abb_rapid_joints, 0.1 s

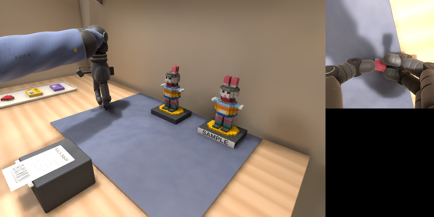R joints 19 -8 -14 78 -17 -99 -36, 779 12 32, -1 -1 -100, 36 93 -1, 13, tips 0 -19 158, 15 15 159, -15 19 160. Torso joints 926. Base. Camera 417 -638 356, 67 60 -43, 68 -74 2
MoveAbsJ [19.4,-7.6,-13.9,77.9,-17.3,-99.2,-36.0], vmax, fine, tool0;
g_MoveTo 13.3;
Set_thumb [0.0,-18.9,158.1];
Set_index [15.2,15.3,158.8];
Set_middle [-15.2,18.6,160.3];
Set_torso [925.6];
Set_base [0.0,0.0,0.0];

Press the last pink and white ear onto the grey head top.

MoveAbsJ [19.5,-7.9,-13.7,78.6,-17.4,-100.1,-36.1], vmax, fine, tool0;
g_MoveTo 0.0;
Set_thumb [0.0,-14.4,155.9];
Set_index [15.2,13.2,157.9];
Set_middle [-15.2,13.3,158.3];
